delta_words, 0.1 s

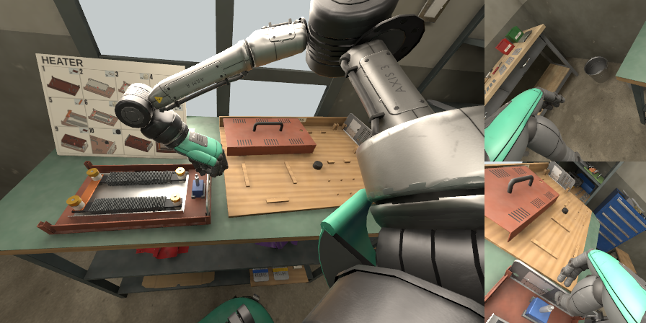R -57 344 307, 1 100 2, 99 -2 14, 14, tips 15 32 124, 23 62 125, 6 61 125, -10 41 61, -21 40 55. L -524 280 -76, 0 100 -1, 92 -1 -40, 96, tips 15 12 123, 21 -106 124, 4 -106 125, -13 -107 122, -28 -104 102. Base. Head -35 37. Camera 446, 7 70 71, 100 -9 0

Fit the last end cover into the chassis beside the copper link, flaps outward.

R right 24 up 21 away 25 tipnear 1 tipright 1 open 3t500499500i500501500m500502500r500498503l501499502 L right 0
